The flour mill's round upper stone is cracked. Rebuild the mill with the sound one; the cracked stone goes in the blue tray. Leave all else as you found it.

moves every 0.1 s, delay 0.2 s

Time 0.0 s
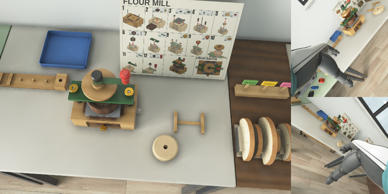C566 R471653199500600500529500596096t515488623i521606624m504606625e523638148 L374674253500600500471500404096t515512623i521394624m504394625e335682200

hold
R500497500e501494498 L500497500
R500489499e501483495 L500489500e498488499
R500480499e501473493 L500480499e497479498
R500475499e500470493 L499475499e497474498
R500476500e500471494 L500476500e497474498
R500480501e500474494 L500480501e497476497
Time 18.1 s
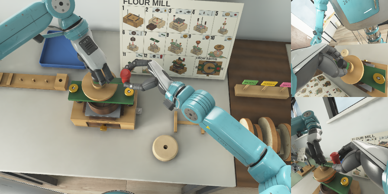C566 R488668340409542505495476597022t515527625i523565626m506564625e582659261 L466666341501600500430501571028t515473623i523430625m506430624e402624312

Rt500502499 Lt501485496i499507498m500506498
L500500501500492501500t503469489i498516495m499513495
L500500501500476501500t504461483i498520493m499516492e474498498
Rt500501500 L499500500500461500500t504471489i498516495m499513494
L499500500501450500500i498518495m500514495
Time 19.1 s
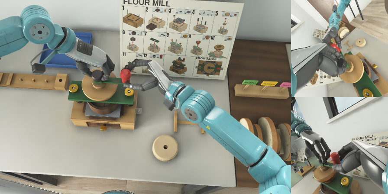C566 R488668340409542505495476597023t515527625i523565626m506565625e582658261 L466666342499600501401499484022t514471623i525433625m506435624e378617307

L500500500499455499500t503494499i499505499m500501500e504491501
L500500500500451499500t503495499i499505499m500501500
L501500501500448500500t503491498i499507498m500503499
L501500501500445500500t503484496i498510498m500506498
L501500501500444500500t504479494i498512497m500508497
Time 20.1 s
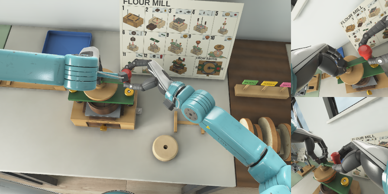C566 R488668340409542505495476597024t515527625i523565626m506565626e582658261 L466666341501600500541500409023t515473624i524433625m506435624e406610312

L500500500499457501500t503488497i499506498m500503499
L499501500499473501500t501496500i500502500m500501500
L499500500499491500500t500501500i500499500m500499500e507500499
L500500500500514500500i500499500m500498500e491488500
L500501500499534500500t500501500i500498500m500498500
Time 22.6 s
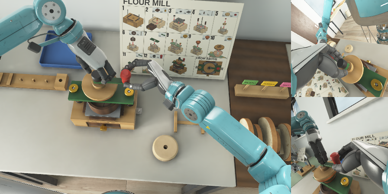C566 R488668340409542505495476597023t515527625i523565626m506565626e582658262 L466666341501600500421501562033t515477625i524430626m506430626e399625312

L499500500501501501500t500491498i500505499m500505499
Lt502473491i499514496m499513495
L500500501t504462483i498519493m499518492
L500500501500487500500t505462482i497520493m499518492
L500500500500471500500t505463483e467500497
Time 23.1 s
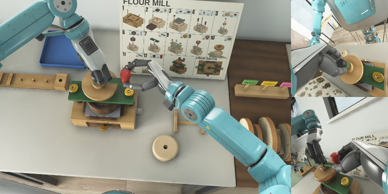C566 R488668340409542505495476597023t515527625i523565626m506565626e582658261 L466666341500600500430500571024t515472623i524433625m506434624e402624312

L499500500500457500500t504468486i497518494m500516493
L499500500500448500500t504470488i497516495m500515494
L500500500500447499500t503474490i498514496m500512495e456489489
L501500500500451499500t503479493i498511497m500510497
L501500500500454499500t502483495i498509498m500508498
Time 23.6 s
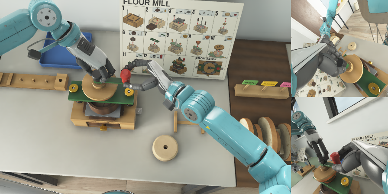C566 R488668340409542505495476597023t515527625i523565626m506565626e582658261 L466666341499600500401499513023t515471623i524433625m506434624e382622309

L500500499500454499500t502486496i498507498m500506498e490486496
L500500499500454499500t502488497i498507499
L500500500500452499500
L501500501500450500500t502483495i499509498m500507497
L501500501500447500500t503478493i499511497m500509497
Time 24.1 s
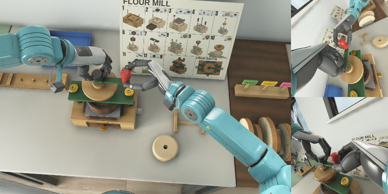C566 R488668340409542505495476597023t515527625i523565626m506565626e582658261 L466666341500600500424500435024t515472624i524433625m506434624e377615307

L501500501500445499500
L500500501500443499500t503476492i498513496m500511496
L500500501500443500500e552498507
L501501500500443501500t503477493i498512497e554489503
L501501500500443501500t503478493i498511497m499510497e554479498
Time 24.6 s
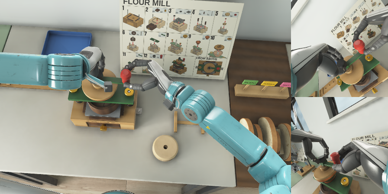C566 R488668340409542505495476597023t515527625i523565626m506565626e582658261 L466666341501600500510500400023t515472624i524434625m507434624e397614312

Re500502500 L500500500499445501500t504479494i498510497m499509497e551473493
L500500501500450500500t504482495i498509498m499508498
L500500501500463500500t502491498i499504499m500504499
L499500500500480500500t499500500i501500500m501500500
L499500500500501500500t500501500i500499500m501499500
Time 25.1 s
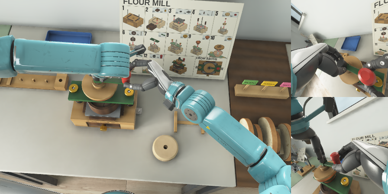C566 R488668340409542505495476597023t515527625i523565626m506565626e582659261 L466666341500600501586500450024t514473624i524434625m506434625e420608310

L500501500500523500500t500501500i500498500m500498500e485487500
L500501500500541500500t500501500i500498500m500497500
L500500500499551501500t500501500i500497500m500497500
L499500500499556501500t500508500i500492500m500492500
L499500500500558500500t500508499
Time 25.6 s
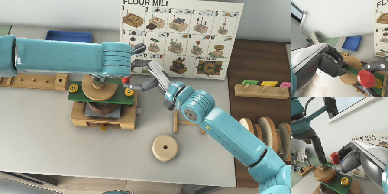C566 R488668340409542505495476597023t515527625i523565626m506565626e582659261 L466666342500600501568500426030t515476624i525432625m506432625e411603311

L500500499500558499500t500508499
L500499499500558499500t501502500e448502493
L500499500500556500500i499499500
L500499500500552500500
L500501500499549500500t500499500
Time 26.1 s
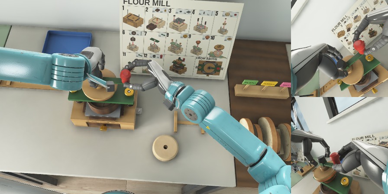C566 R488668340409542505495476597023t515527625i523565626m506565626e582658261 L466666341499600500472500404045t515484624i524424625m506424625e385603308

L500499501499545499500t500499500
L500499502500542498500
L500499502500541499500
L501500501500542500500e505530505
L501500500500543500500e515540508
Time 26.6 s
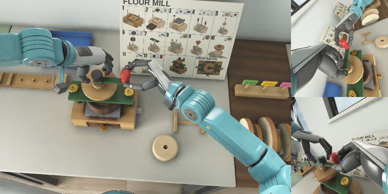C566 R488668340409542505495476597023t515527625i523565626m506565626e582658261 L466666341500600500410500456044t515483624i523424625m506424625e377610306

L500501500500546500500
L500500500500552500500
L501500500500553500500t500494500i500506500m500506500
L501500500500549500500t500489500i500511500m500510500
L500500500500534500500t501488498i500505499m500505499
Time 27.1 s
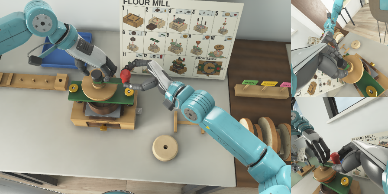C566 R488668340409542505495476597023t515527625i523565626m506565626e582658261 L466666341500600500408500538044t515483624i523424625m506424625e392624311

L500500500501516501500t499500500i500501500m500501500
Lt500501500i500501500m500501500
Lt501483496i499510498m500509498
Lt504465487i498519495m499517494
Lt505458480i497523492m499520491
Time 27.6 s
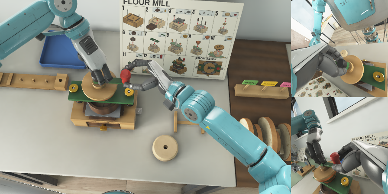C566 R488668340409542505495476597023t515527625i523565626m506565626e582658261 L466666341500600500430500571030t515476624i524431625m506431625e402624312

L500500500500496500500t504464483i498520493m499517492
L500500500500481500500t504469488i498519494m500515494
L499500500500465500500t503477492i498515496m500511496e460501496
L499500500500452500500t503483494i498511497m500508497
L499500500500447500500t503485496i498509498m500507498
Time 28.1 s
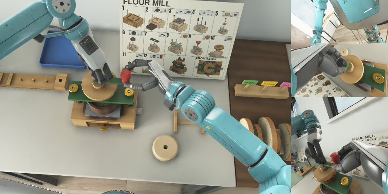C566 R488668340409542505495476597023t515527625i523565626m506565626e582658261 L466666342500600500418500558022t514471624i525433625m506435624e394624312

L500500500500449499500t503488497i498508498m500505498
L500500499500452499500t502490498i498507499m500504499e472482491
L500500499500454499500t502491498i499506499m500503499
L500500500500456499500t503488497i499507498m500504499e494485497
L501500500500456499500t503486497m500505499
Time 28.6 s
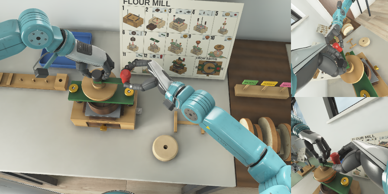C566 R488668340409542505495476597023t515527625i523565626m506565626e582659261 L466666341499600501404499473024t515473624i524433625m506435624e377617307

L501501500500453499500t503485496i498507498
L501501500500449499500t503483495i498509498m500506498
L501500500500446500500
L501500501500444500500
L501501501500443500500t504484496e549496509
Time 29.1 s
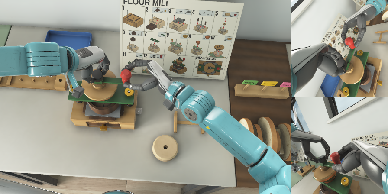C566 R488668340409542505495476597023t515527625i523565626m506565626e582658261 L466666341500600500457500410024t515473624i524433625m507435625e384614309

L500501501500442500500
L500501500499442501500t504485496i499508498m499505498e556489502
Re500501500 L500501499499443501500t503486496e556475496
L500500500500447501500m500504499e551473491
L500500500500453501500t503488497i499506498m500503499
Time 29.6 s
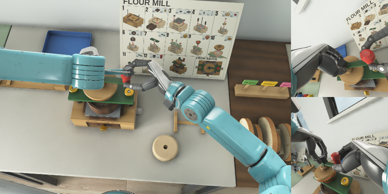C566 R488668340409542505495476597023t515527625i523565626m506565626e582659261 L466666341501600500554500416024t515473624i524433625m506435624e410608312

L500500500499467501500t501495499i499503499m500501499e525511497
L500501500499484500500t501500500i500499500m500500499
L500500500500508500500t500501500i500499500m500499500e495495501
L499500500500529500500t501501500i500498500m500498500e481481500
L499500500500545501500t501502500i500497500m500498500
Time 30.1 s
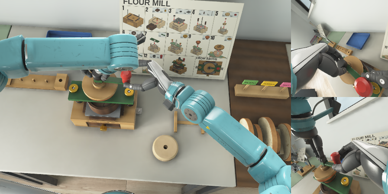C566 R488668340409542505495477597023t516527625i523565626m506565626e582658261 L466666342500600501591500458026t514475624i524433625m506434624e420607310

L499501500499553501500t500504500i500495500m500495500
L500500500499556500500t500508500i500492500m500492501
L500500500499557500500t500508500i500494500m500492501
L500500499500558500500t500504500
L500500499500558500500e450504493
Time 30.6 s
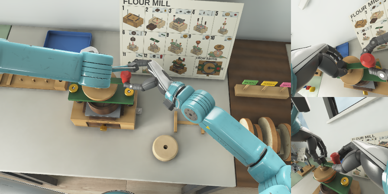C566 R488668340409542505495476597023t515527625i523565626m506565626e582659261 L466666342500600500527500404040t515481624i524426625m506427625e399602310

L499500500500554500500t500499500
L499499501500551499500
L500500500499547499500t500499500
L500500501499544499500
L501500501500542499500
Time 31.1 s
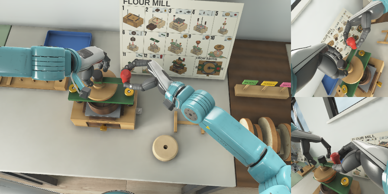C566 R488668340409542505495476597023t515527625i523565626m506565626e582658261 L466666341499600500435500424045t515483624i524424625m506424625e379605306

L501499502500541499500
L500500501500542500500e507534506
L500500500500543500500e518541509
L500501500500548500500
L500501500500553500500t500498500i500502500m501502500
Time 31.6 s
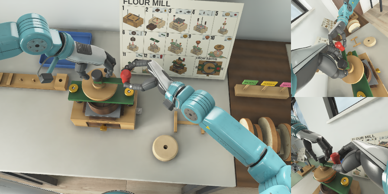C566 R488668340409542505495476597023t515527625i523565626m506565626e582659261 L466666341500600500401500490044t515483624i524424625m506424625e380619308

L501500500501552500500t500492500i500508500m501508500
L501500500501546500500t500497500i500502500m500501500
L500500500500529501500t501483497i499508499m499507498
Lt500498500i500503500m500503500
Lt500498500i500504500
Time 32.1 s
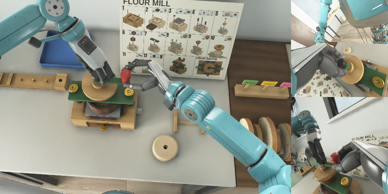C566 R488668340409542505495476597023t515527625i523565626m506565626e582658261 L466666341502600500427501568035t515478624i524428625m506428625e401624312

L500500500501500501500t499505501i500499500m500503501
L500500500t501488497i499506498m500505498
L500500500501492500500t503470490i498515496m499513495
L499500501500476500500t504464485i498518495m499515493e472500498
L499500501500461500500t503472489i498515496m499513495
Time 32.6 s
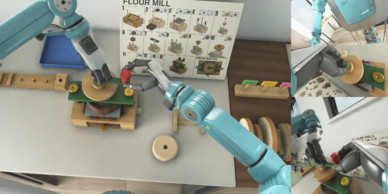C566 R488668340409542505495476597023t515527625i523565626m506565626e582658261 L466666341500600500429500570025t515473624i523432625m506433625e400624312

L499500500500450500500t503471489i498517495m500515494
L500500499500447500500t503471488e454490489
L500500500500449499500t503471489
L501500500500453499500t504475491i498514496m500512496
L501500500500455499500t503481494i498510497m500509497
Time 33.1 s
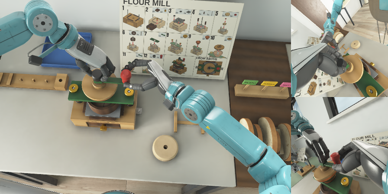C566 R488668340409542505495476597023t515527625i523565626m506565626e582658261 L466666341499600500400499501023t514471624i524433625m506434624e380620308

L500500500500456499500t503486496i498508498m500506498
L500501500500455499500t502491498i498505499m499504499
L500501500500452500500t502493498i499504499m499503499
L501500501500448500500t502492498
L501501501500445500500t503487497i499507499m500506498
